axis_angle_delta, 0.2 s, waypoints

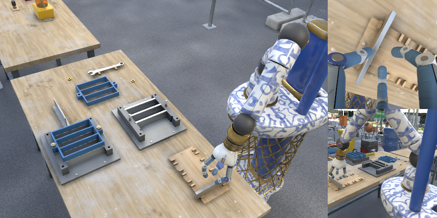R 470 307 77, 33 7 -94, 20 -98 0, 37, tips 0 -27 146, 23 13 147, -23 13 147. Base. Camera 935 849 1031, -30 -67 -68, -93 36 5

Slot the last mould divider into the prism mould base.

position: -0.2 0.8 -0.1; rotation: 0.96 -0.14 0.25 0.3; gripper: 3.7; thumb: 0.0 0.0 0.0; index: 0.0 0.0 0.0; middle: 0.1 -0.1 0.0
base: 0.0 0.0 0.0
